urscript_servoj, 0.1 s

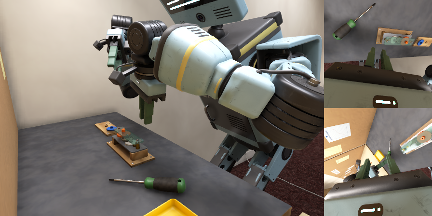R joints 102 11 -35 105 -113 99 101, 527 14 284, 34 63 -70, -33 -61 -72, 46. L joints 109 41 -59 108 -82 100 72, 481 150 162, -3 -29 -96, 9 -95 28, 17. Torso joints 359. Base. Camera 658 641 322, -41 -88 -25, -91 42 -2
servoj([1.7736, 0.1852, -0.6031, 1.8322, -1.9790, 1.7212, 1.7549]) # right
rq_move(148) # right
servoj([1.9092, 0.7081, -1.0337, 1.8791, -1.4372, 1.7515, 1.2614]) # left
rq_move(214) # left
set_torso([0.359])
set_base([0.000, 0.000, 0.0000])

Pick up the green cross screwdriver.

servoj([1.8950, 0.7459, -1.0310, 1.9173, -1.4798, 1.7435, 1.1302]) # left
rq_move(124) # left
